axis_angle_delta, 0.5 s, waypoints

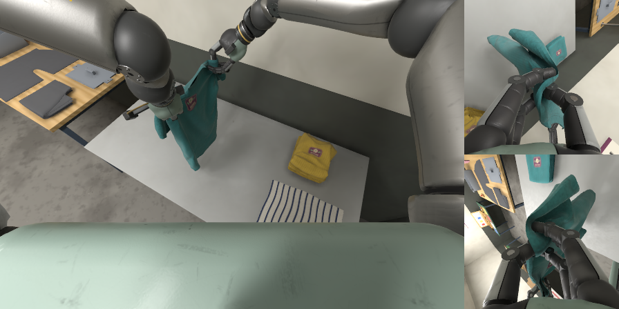R 713 69 1268, 13 67 -74, -32 -67 -67, 0, tips 0 3 140, 23 -6 142, 0 16 150, -23 -8 140. L 501 194 1269, 54 24 -81, 69 44 58, 0, tips 0 1 143, 23 12 141, 0 -13 150, -23 9 142. Base. Head 0 60. Camera 123 1 1645, 49 0 -87, 0 -100 0

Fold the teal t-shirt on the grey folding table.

right position: 0.1 -0.1 0.0; thumb: 0.0 1.2 -0.7; index: 0.0 0.0 0.0; middle: 0.0 -2.4 -1.0; ring: 0.0 0.1 0.1
left position: 0.0 -0.1 0.0; gripper: 0.0; thumb: 0.0 -1.8 -1.2; index: 0.0 0.0 0.1; middle: 0.0 2.3 -1.0; ring: 0.0 0.3 -0.2
base: 0.0 0.0 0.0
head: 0.0 -0.1
